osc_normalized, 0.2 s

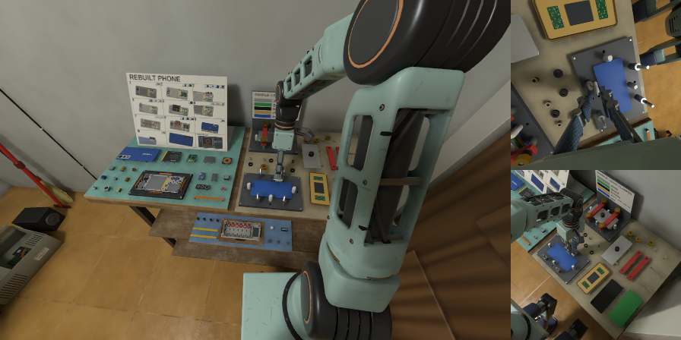R 437 48 45, -20 3 -98, -97 14 20, 20. Base. Head 0 49. Camera -2 135 559, 66 0 -75, 0 -100 0

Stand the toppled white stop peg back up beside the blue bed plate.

[-0.006, 0.007, -0.023, 0.000, 0.000, -0.007, 0.70, 0.000, 0.000, 0.000, 0.000, 0.000]
